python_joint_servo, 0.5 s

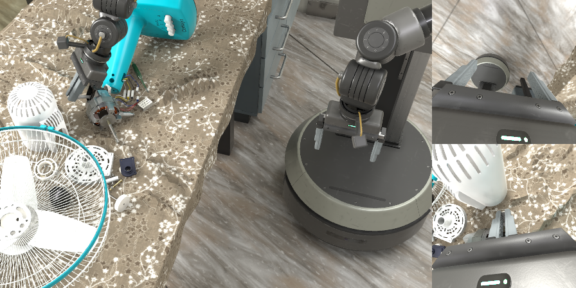R joints -33 100 22 84 -53 -18 -45, 483 -775 71, 41 -45 -79, -74 -68 0, 7. L joints 128 -19 -129 75 -46 47 -170, 521 -83 144, 0 0 -100, 0 -100 0, 110. Torso joints 559. Camera 1344 -108 1160, -59 -19 -79, -29 96 -2
right.servo_j([-0.579, 1.748, 0.378, 1.471, -0.930, -0.316, -0.780])
right.gripper.move(0.007)
left.servo_j([2.232, -0.328, -2.250, 1.315, -0.795, 0.815, -2.959])
left.gripper.move(0.110)
torso.move(0.559)

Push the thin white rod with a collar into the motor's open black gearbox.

right.servo_j([-0.546, 1.715, 0.371, 1.513, -0.956, -0.355, -0.778])
right.gripper.move(0.004)
